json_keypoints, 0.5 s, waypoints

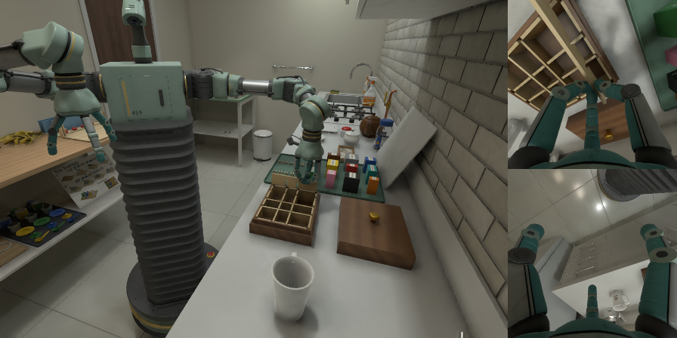R 434 -121 283, 0 -1 -100, 1 100 -1, 142, tips 0 -82 146, 71 41 146, -71 41 146. L 449 504 109, -1 -1 -100, -79 62 0, 0, tips 0 11 146, 4 -4 145, -6 -4 144. Base. Camera 1149 115 533, -86 25 -44, 27 96 1
{"right": {"points": [434.1, -120.6, 403.0, 433.2, -202.4, 283.5, 434.3, -40.3, 282.6], "thumb": [0.0, -82.3, 146.1], "index": [71.1, 41.1, 146.3], "middle": [-71.4, 41.2, 146.2]}, "left": {"points": [450.1, 505.3, 229.3, 441.5, 510.4, 109.3, 457.2, 498.1, 109.3], "thumb": [0.0, 10.9, 145.7], "index": [4.0, -3.9, 145.2], "middle": [-5.9, -4.1, 144.3]}, "base": [0.0, 0.0, 0.000]}

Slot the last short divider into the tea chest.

{"right": {"points": [434.2, -120.6, 402.9, 433.3, -202.1, 283.4, 434.4, -40.5, 282.5], "thumb": [0.0, -82.0, 146.0], "index": [71.1, 40.9, 146.4], "middle": [-71.4, 41.1, 146.3]}, "left": {"points": [463.8, 501.8, 219.3, 444.2, 513.6, 99.2, 482.4, 487.5, 99.4], "thumb": [0.0, -13.5, 130.2], "index": [-23.1, 13.2, 119.6], "middle": [20.6, 12.6, 121.0]}}
